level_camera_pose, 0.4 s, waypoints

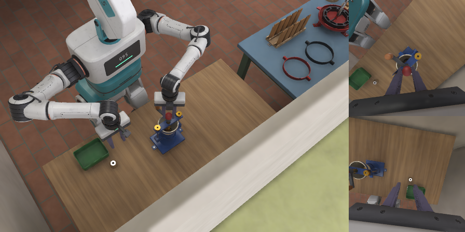R -189 1238 570, 0 100 0, -79 0 -62, 44. L 28 1291 732, 0 100 0, 100 0 1, 30. Base. Camera 1546, 4 87 49, 100 -4 0
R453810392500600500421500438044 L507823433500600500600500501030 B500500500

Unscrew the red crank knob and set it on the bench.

L507823433500600500571500570021
